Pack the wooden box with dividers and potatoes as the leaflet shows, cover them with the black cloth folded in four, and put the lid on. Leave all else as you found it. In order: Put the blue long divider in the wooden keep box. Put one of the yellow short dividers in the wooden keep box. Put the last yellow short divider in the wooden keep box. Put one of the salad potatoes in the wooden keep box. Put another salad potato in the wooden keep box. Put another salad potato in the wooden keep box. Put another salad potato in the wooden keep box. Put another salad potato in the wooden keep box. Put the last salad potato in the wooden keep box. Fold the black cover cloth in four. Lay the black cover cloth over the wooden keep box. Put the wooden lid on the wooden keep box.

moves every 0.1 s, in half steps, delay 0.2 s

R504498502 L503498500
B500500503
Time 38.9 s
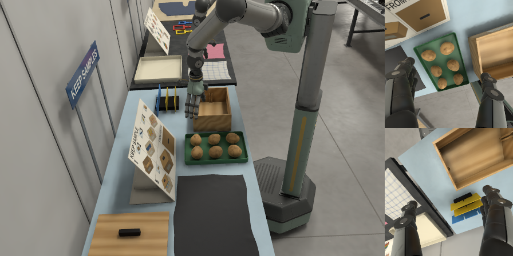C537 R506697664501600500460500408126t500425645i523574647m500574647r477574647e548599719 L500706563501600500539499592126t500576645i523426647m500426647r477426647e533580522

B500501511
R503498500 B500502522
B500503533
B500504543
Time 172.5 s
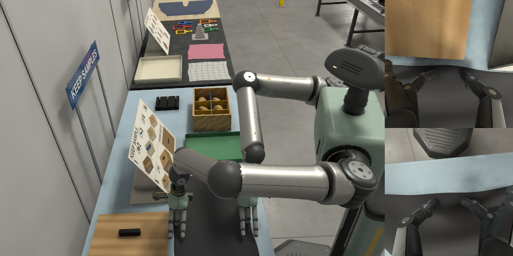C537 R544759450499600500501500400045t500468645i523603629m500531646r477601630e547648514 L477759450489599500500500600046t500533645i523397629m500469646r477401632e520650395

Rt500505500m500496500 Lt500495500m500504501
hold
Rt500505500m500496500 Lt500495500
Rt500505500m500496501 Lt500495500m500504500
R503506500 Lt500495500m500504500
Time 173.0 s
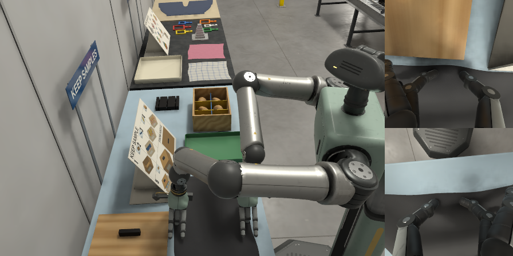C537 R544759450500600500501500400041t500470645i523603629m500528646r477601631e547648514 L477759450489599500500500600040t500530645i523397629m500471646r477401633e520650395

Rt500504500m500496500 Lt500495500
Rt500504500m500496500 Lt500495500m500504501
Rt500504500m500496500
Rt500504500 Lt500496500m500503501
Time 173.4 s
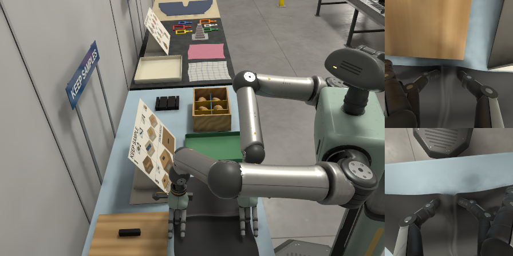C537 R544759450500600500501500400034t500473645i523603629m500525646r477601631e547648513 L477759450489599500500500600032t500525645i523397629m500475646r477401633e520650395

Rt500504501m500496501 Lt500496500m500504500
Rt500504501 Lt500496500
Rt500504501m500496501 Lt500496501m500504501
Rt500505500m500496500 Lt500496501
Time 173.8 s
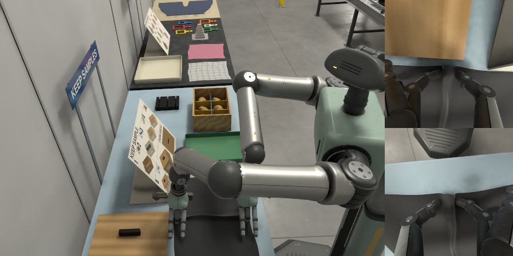C537 R544759450500600501501501400027t500476645i523603629m500521646r477601631e547648513 L477759450489599500500500600024t500521645i523397629m500479646r477401633e520650395

Rt500505500m500495500 Lt500496501m500503501
Rt500505500m500495500 Lt500495500m500504500
Rt500505500m500496500 Lt500495500m500505500
Rt500505500m500496500 Lt500495500
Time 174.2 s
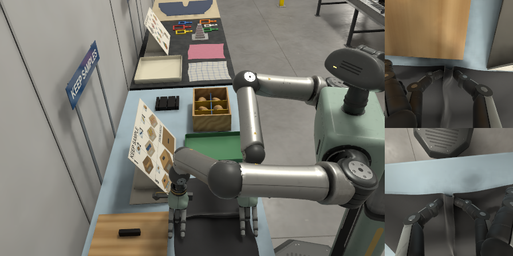C537 R544759450499600501501501400018t500481645i523603629m500516646r477601631e547648513 L477758450489599501500499600017t500517645i523397629m500482646r477401633e520650395

Rt500504500m500496500 L503506497t500495500m500504500
Rt500499500 Lt500501500m500505500
Rm500495500 Lt500501500
Rt500511496i500497502m500484493r500501499 Lt500493497i500501501m500510496r500497497
Rt500522490i500494505m500470483r500498502 Lt500480491i500505504m500525487r500499499
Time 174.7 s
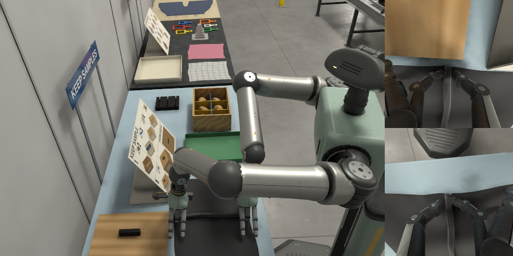C537 R544759450499600501501501400011t500484645i523603629m500513646r477601631e547648513 L477758450489599501500499600011t500514645i523397629m500485647r477401633e520650395

Rt500531483i500494505m500460471r500495504 Lt500470484i500506505m500538475r500502502
Rt500528484i500494505m500465475r500493506 Lt500470482i500506505m500540472r500504503
Ri500494505m500467477r500493505 Lt500474484i500506505m500534477r500505504
Rt500526485i500493505r500493505 Lt500474484i500506505r500505504
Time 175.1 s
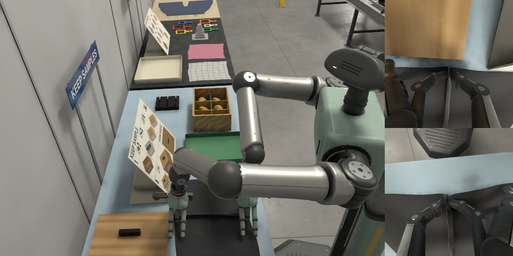C537 R544759450500600500501500400000t500488643i523598633m500505643r477598633e547649513 L477759450489599501500499600000t500509643i523401632m500493643r477403634e520650395

Ri500493504r500494504 Li500507505r500505504
Ri500493504r500494504 Li500507504
R504496502i500493504r500495503 L502496499i500504503
R504482502i500493504 L502482499i500505503
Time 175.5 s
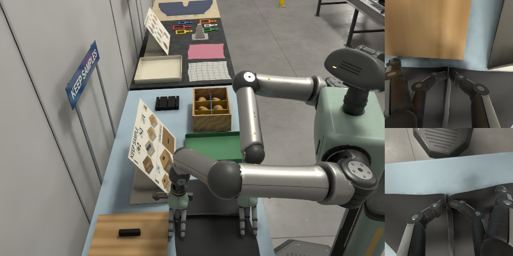C537 R544759450500600500501500400000t500488643i523590639m500505643r477590639e547649513 L477759450489599500500500600000t500509643i523408638m500492643r477409638e520650395

R503464500i500493504e505474506 L502462499i500505503
R506446500i500494503r500498501e509462508 L501442502500500500500i500502501
R508436501r500498501e510460512 L504432502i500502501
R507428502i500497501r500497501e513458515 L501428502i500502501
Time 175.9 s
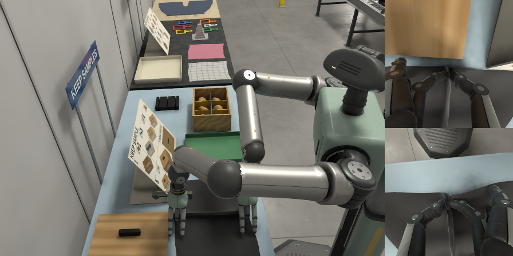C537 R543754450500600500501500400000t500488643i523581644m500505643r477585642e548643515 L476754450489599500500500600000t500509643i523415642m500493643r477413641e521646393

R504432502e513460512 L498432501
R506442500r500497501e512468511 L498440501i500502501
R506462500r500496502e508478506 L500458500i500502501
R504484502 L501480502
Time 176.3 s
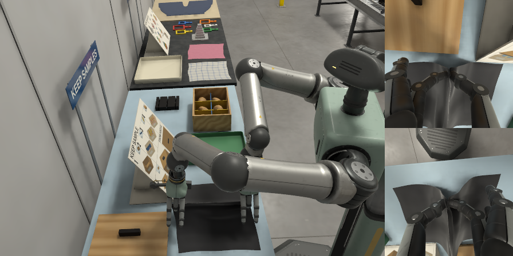C537 R544741450499600500501500400000t500488643i523578645m500505643r477582643e551636517 L477741450489599500500500600000t500509643i523417643m500492643r477413641e523640392

Rr500497501
Li500501500
hold
Li500502500
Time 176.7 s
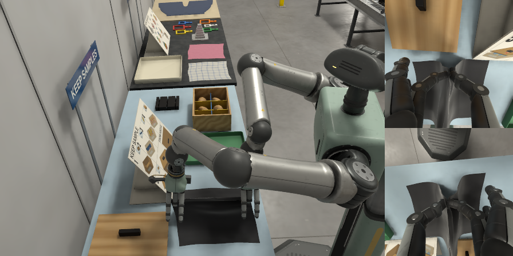C537 R544736450500600500501500400000t500488643i523577645m500505643r477578645e552633518 L477735450489599500500500600000t500509643i523418644m500492643r477413641e524637392

Li500503501
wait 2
R504476486 L501476486
R505452469 L500452469
R506436458 L500432457
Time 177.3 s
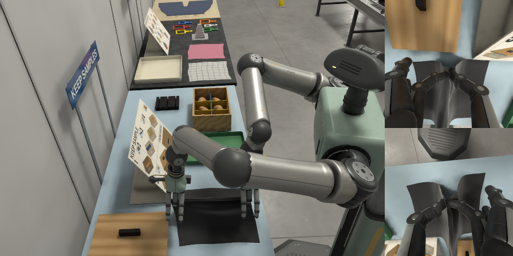C537 R544734449500600500501500400000t500488643i523577645m500505643r477577645e552632517 L477734449490599500500500600000t500509643i523422645m500492643r477413641e525636391

R506430452 L502426453
R505426451e526460459 L502422453
R505424454e539442456 L501422455
R504420462e542442464 L500420460
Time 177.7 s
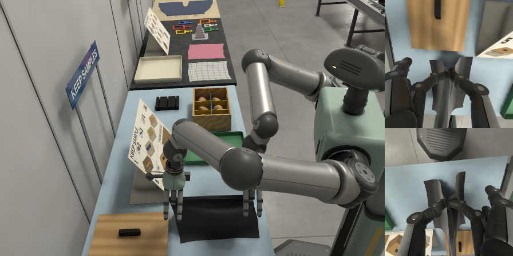C537 R544719439500600500501500400000t500488643i523577645m500505643r477577645e557624509 L477719439489599500500500600000t500509643i523422645m500492643r477413641e530629382

R505416469e539452472 L501414470e528458492
R506420482e544450481 L501416483e531448508
R505430496e542452490 L500426497e526452518
R504476520e515480514 L501474520e504482526
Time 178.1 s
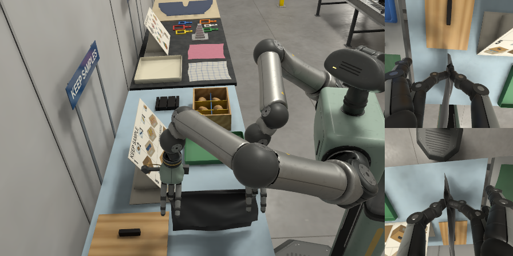C537 R544703432500600500501500400000t500488643i523577645m500505643r477577645e564615504 L477703432489599500500500600000t500509643i523422645m500492643r477413641e535622379

R504524541 L500524543
R500544555 L496544556
R499542564 L497540564
R504536566 L501534565
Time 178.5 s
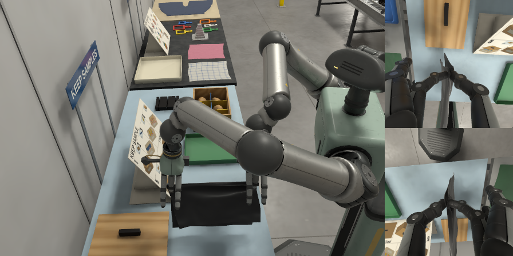C537 R544702439500600500501500400000t500488643i523577645m500505643r477577645e566611510 L477702439490599500500500600000t500509643i523422645m500492643r477413641e535618385

R507532563 L505530564
R507536563 L504534563
R505540561e492516552 L501538562
R502542561e495516549 L500540561
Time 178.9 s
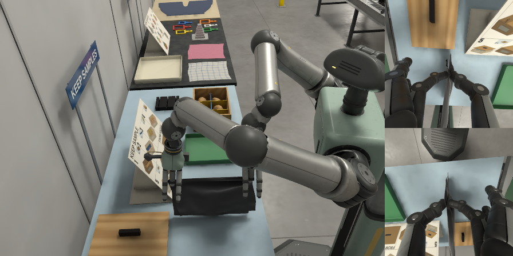C537 R544710453500600500501500400000t500488643i523577645m500505643r477577645e563614523 L477710453490599500500500600000t500509643i523422645m500492643r477413641e531622396

R503544558e492522549 L498542559
R504544557e486534551 L500544558
R504546557 L501544557
R504550557497500500500 L503546556498500501500
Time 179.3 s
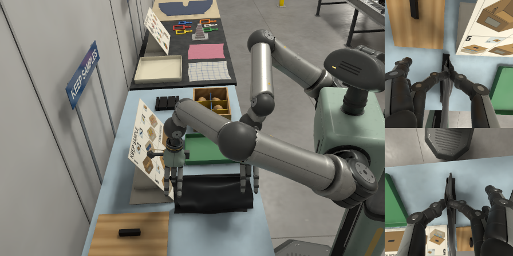C537 R544718464500600500501500400000t500488643i523577645m500505643r477577645e562617531 L476718464490599500500500600000t500509643i523422645m500492643r477413641e528627404

R503550553 L502548554
R503552553 L500550552498500501500
R503552553497500500500 L500550550497500500500
R503552553 L500550550
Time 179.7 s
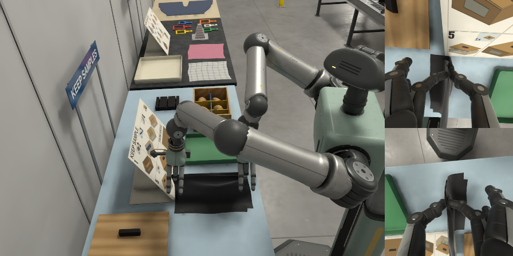C537 R544729476500600498501498400000t500488643i523577645m500505643r477577645e560624542 L476729476490599499500501600000t500509643i523422645m500492643r477413641e526633416

R505552551497500500500 L502548551498500501500
R505552551e505530543 L502548551497498503500
R504552554497500500500e508530543 L502548551496498501500
R503550553 L500548550
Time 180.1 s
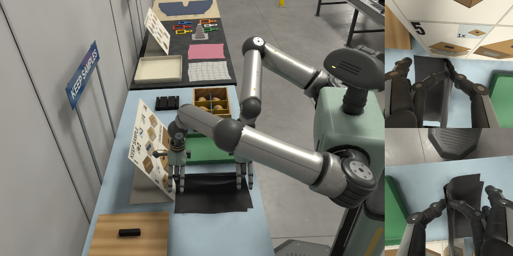C537 R544740487500600496501496400000t500488643i523577645m500505643r477577645e561631552 L476740487490599497500503600000t500509643i523422645m500492643r477413641e526642430

R503550553497500500500 L499548548498500501500
R503550550497502500500 L501546544497500503500
R504542541498502501500 L501538538
R505524525498500501500 L503520521498500501500
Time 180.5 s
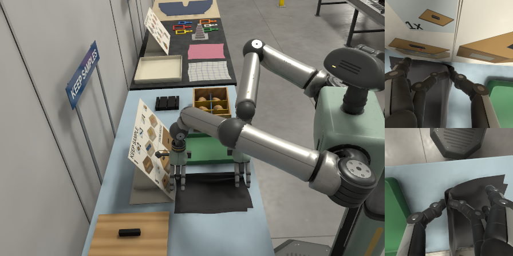C537 R544751499500600494501494400000t500488643i523577645m500505643r477577645e563638561 L476751498490599494499506600000t500509643i523422645m500492643r477413641e530654446

hold
L500498494
hold
hold
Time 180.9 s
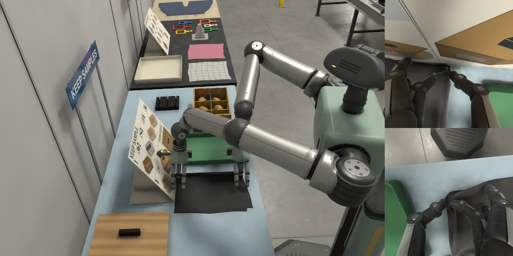C537 R544755503500600492500492400000t500488643i523577645m500505643r477577645e565642567 L476755503490599493499507600000t500509643i523422645m500492643r477413641e536662455

R503502500
Rm500468478
Rt500516492i500507497m500479488r500507497 Lt500485491i500495498m500523487r500496497
Rt500496499i500514492m500504500r500517491 Lt500506499i500489495m500498499r500489492
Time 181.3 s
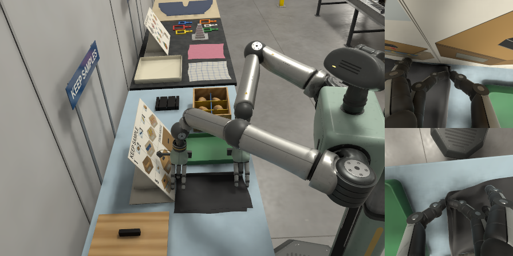C537 R544755503500600493500493400000t500488643i523577645m500505643r477577645e565642567 L476755503489599493499507600000t500509643i523422645m500492643r477413641e536662456

Rt500481502i500518489m500524504r500519489 Lt500522501i500484490m500479503
Rt500478502m500528504r500515490 Lt500524502i500486491m500474504
Ri500511492r500510492 Lt500521502i500488491m500476504
Rt500491501i500508494m500510501r500507494 Lt500510501i500490492m500490501r500496496
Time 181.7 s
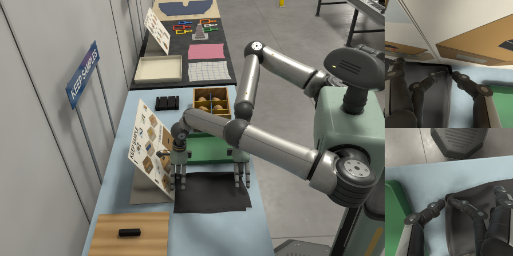C537 R544755503500600493500493400018t500480644i523592637m500516645r477594636e565642567 L476755503489599493499507600018t500519644i523410638m500483645r477404635e536662456

Rt500497500r500504496 L505498496m500498500r500496496
R502496499i500504497 L505494496
R502480499 L505478496m500501500r500495496
R502460499 L505460496
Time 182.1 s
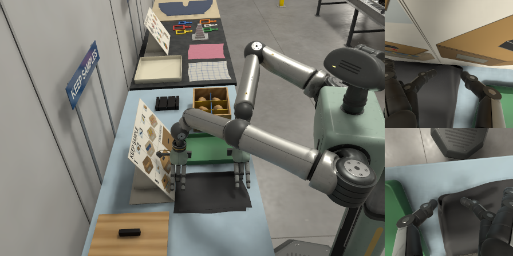C537 R544755503500600493500493400046t500467645i523602630m500531647r477602630e565642567 L476755503489599493499507600047t500533645i523398630m500468647r477402634e535662455

R503446497 L505446496r500497498
R502442496e518462500 L506442492r500497497
R493446498502498499500e516462497 L510444484502492499500
R485452497502490499500 L518448472502482499500
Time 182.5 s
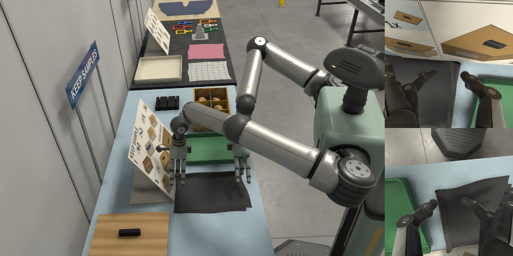C537 R544746503500600493500493400046t500467645i523603629m500531647r477602629e567638568 L476746503489599493499507600047t500533645i523398629m500469647r477399631e535657454

R479466497501472502500 L529464457504466499500
R473480497503452503500 L538482443506452498500
R468488496504444502500 L543488437506444498500e468470417
R462490499504442502500 L545488435504442499500e479464423
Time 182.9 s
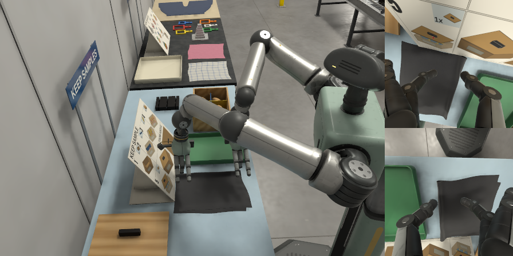C537 R539737503500600494521494402046t500467645i523603629m500531647r477602629e570630566 L482737495491599493474504597046t500533645i523398629m500469647r477398629e529645439

R460490500503442503500 L547490436505444496500e483472425
R463490500501444502500 L549492437505444496500e487476424
R462492499503444503500 L547494436505442496500e489484423
R460492500503442503500 L546492434506442498500e489492420
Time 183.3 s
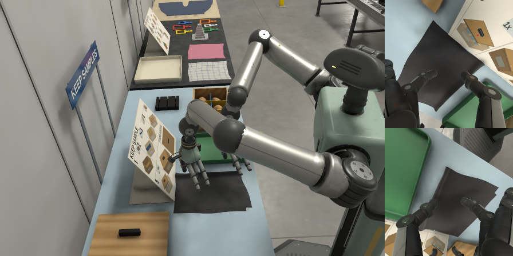C537 R532736503501600495556496418046t500467645i523603629m500531647r477602629e568628562 L490735483495600494440502580046t500533645i523398629m500469647r477397629e525639425

R459492498503440503500 L548492433506442498500e496488422
R459490498503442503500 L546492434505442496500e501488425
R460490500503442503500 L546492434505442496500e502498422
R462492501503444503500 L544492438504444499500
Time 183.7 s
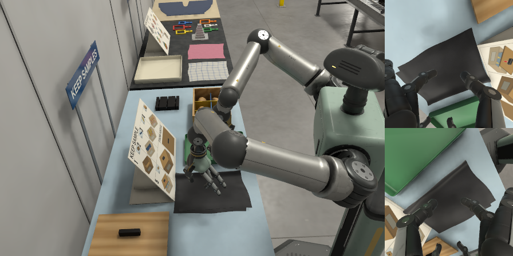C537 R522734503501600497587497450046t500467645i523603629m500531647r477602629e566625556 L500734468497600497412499547046t500533645i523398629m500469647r477397629e524635406

R462492501503444503500 L543492439503448497500
R464492502503448503500e486504475 L538494449503456497500e510500441
R477494501503466503500e490510488 L523496472503472497500e510494468
L509498492
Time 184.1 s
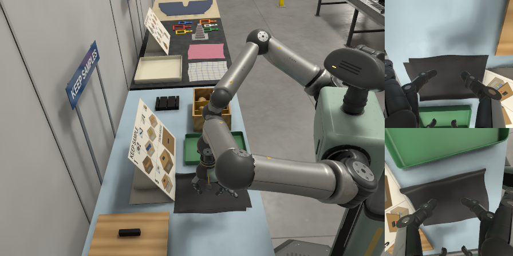C537 R513732503501600499600499490046t500467645i523603629m500531647r477602629e564623549 L510732455499600500400499508046t500533645i523398629m500469647r477397629e525635389

hold
L501498502
hold
hold
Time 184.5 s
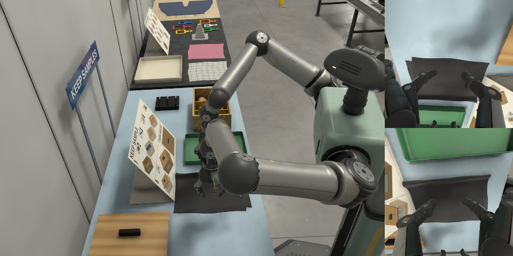C537 R511732504500600500600500501046t500467645i523603629m500531647r477602629e563624548 L512732453500600501400500500046t500533645i523398629m500469647r477397629e527634384

hold
hold
hold
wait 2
R503498497
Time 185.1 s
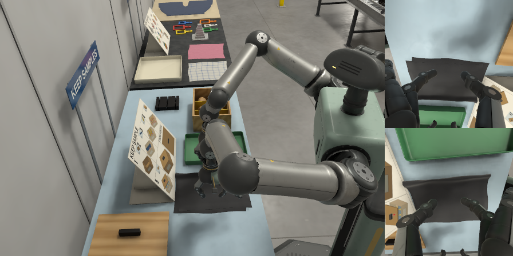C537 R511732504500600500600500500046t500467645i523603629m500531647r477602629e563624548 L511732453500600500400500500046t500533645i523398629m500469647r477397629e527634384

L502498499
hold
hold
hold
R501518504 L503518510
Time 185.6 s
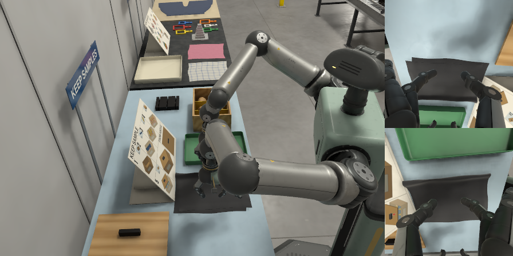C537 R511732503500600500600500500046t500467645i523603629m500531647r477602629e563624548 L511732453500600501400500500046t500533645i523398629m500469647r477397629e527634384

R501538507 L503540521
R499554511 L502556533
R498562513e479548510 L500562537
R500564513500502500500e478558514 L502564533498502501500
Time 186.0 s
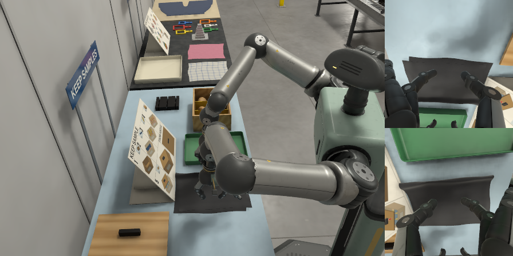C537 R511740504500600500600500500046t500467645i523603629m500531647r477602629e560628548 L511740457500600500400500500046t500533645i523398629m500469647r477397629e524639389

R502562509 L504562526
R501552504 L503552513
R503544500e486542502 L503544503
R502534499e489544509 L502536499
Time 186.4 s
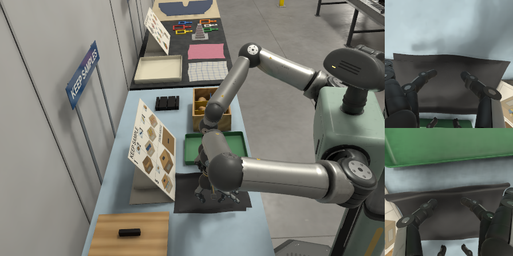C537 R511752506500600500600500499046t500467645i523603629m500531647r477602629e557637550 L511752462500600499400500501046t500533645i523398629m500469647r477397629e521645396

R500526500e491534505 L500526500
R503514500e494518500 L503514500
Rm500499500 Lt500499500
R501504502 Lt500499500
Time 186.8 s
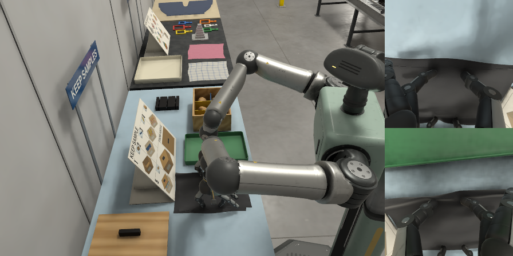C537 R511759506500600500600500500046t500467645i523603629m500531646r477602629e555645551 L511758462500600500400500501046t500533645i523398629m500469646r477397629e520650398

hold
Rm500501501
hold
hold
R501506502
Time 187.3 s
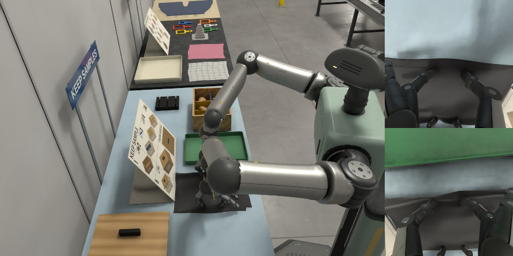C537 R511759506500600500600500500046t500467645i523603629m500531646r477602629e555645551 L511758462500600500400500501046t500533645i523398629m500469646r477397629e520650398

R501508502 L502506499m500500501
hold
R501508502m500501501 Lt500498500
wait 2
Rt500503500m500497501 Lt500496500m500503501
Rt500505500m500496501 Lt500495500m500504500
Lm500505500
Rt500505500m500496501 L502506499t500495500m500505500
Rt500505500m500496501 Lt500495500
Rt500505500m500496501 Lt500495500m500504500
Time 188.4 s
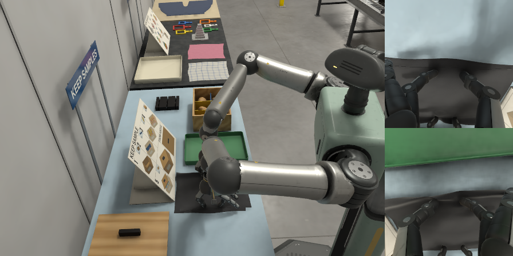C537 R511759506500600500600500500040t500471645i523603629m500529646r477602629e555645551 L511758463500600500400500501040t500530645i523398629m500472646r477397629e520650398

Rt500505500m500496501 Lt500495500m500504500
Rt500505500m500496501 Lt500495500
Rt500505500m500496501 Lt500495500m500504501
Rt500505500m500496501 Lt500495500
